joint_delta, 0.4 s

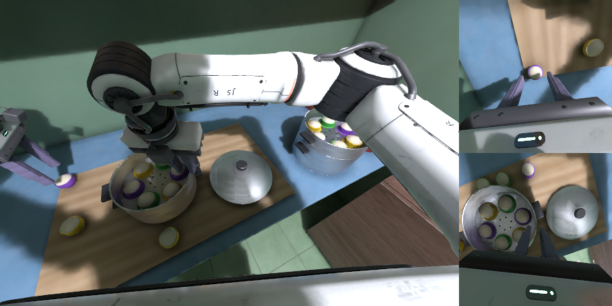R joints 95 -4 -84 94 -96 98 -75, 384 93 155, 21 -2 -98, -13 -99 0, 24. L joints 110 74 -117 80 97 -84 -66, 446 534 87, 0 0 -100, -94 -35 0, 62. Torso joints 385. Base. Head -4 50. Camera 147 -5 489, 64 -4 -77, -7 -100 0

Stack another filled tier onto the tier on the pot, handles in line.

R465503460508464466507500 L500500500501499500501500 B500500500
